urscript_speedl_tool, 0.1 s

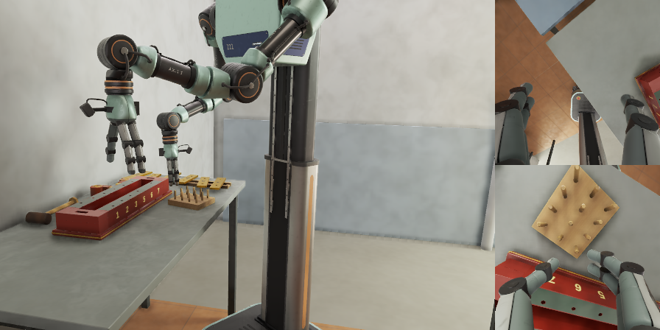R -284 365 1449, 7 100 -6, 25 -8 -97, 42, tips 0 -36 146, 12 22 147, -12 22 147. L -276 167 832, 0 100 0, -64 0 77, 126, tips 0 75 145, 12 -74 147, -12 -74 147. Base. Camera 1222, 0 20 98, 100 -2 0

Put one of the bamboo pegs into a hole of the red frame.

speedl(in_tool([0.006, 0.003, 0.021, 0.00, 0.00, 0.00]), a=5) # right
rq_move(205) # right
set_thumb([0.000, 0.035, 0.000]) # right
set_index([0.000, 0.025, 0.001]) # right
set_middle([0.000, 0.025, 0.001]) # right
speedl(in_tool([0.000, 0.000, 0.000, 0.00, 0.00, 0.00]), a=5) # left
rq_move(0) # left
set_thumb([0.000, 0.000, 0.000]) # left
set_index([0.000, 0.000, 0.000]) # left
set_middle([0.000, 0.000, 0.000]) # left
set_base([0.000, 0.000, 0.00])
